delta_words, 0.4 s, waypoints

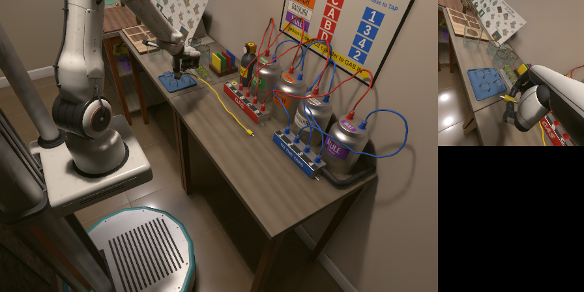R -154 734 1154, -4 100 7, 36 -5 93, 2, tips 25 49 154, 27 81 156, 9 64 89, -14 61 79, -31 60 72. Base. Camera 866, 2 72 69, 100 -2 0

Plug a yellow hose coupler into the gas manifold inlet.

R right 17 up 9 away 5 tipnear 1 cw 3 tipright 3 close 2t501506498i500494497m500500499r500501499l500500499
